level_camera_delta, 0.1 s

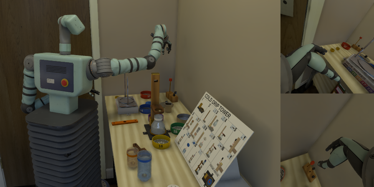R 192 416 1987, -8 99 10, 77 0 64, 26, tips 13 12 105, 13 65 105, 5 36 62. L -320 694 1852, 89 39 -24, -22 -11 -97, 81, tips 13 10 103, 18 -89 104, 3 -90 105. Base. Camera 1570, 0 35 94, 100 0 0

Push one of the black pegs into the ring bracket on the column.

R514548495493497494499t500501500i500498500m500500500 L500500500 B500500500
